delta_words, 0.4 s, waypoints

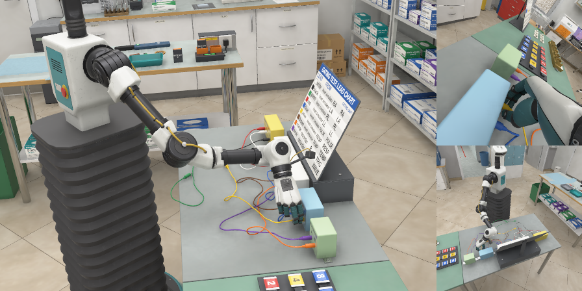R 193 931 1340, 12 99 0, 9 -1 -100, 8, tips 14 34 125, 24 58 126, 7 56 125, -10 41 58, -22 40 53. Base. Camera 969, -3 44 90, 100 6 0

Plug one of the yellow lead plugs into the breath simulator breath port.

R left 21 up 22 away 20 ccw 6 open 17t500492500i499508500m500511500r500499504l500500503
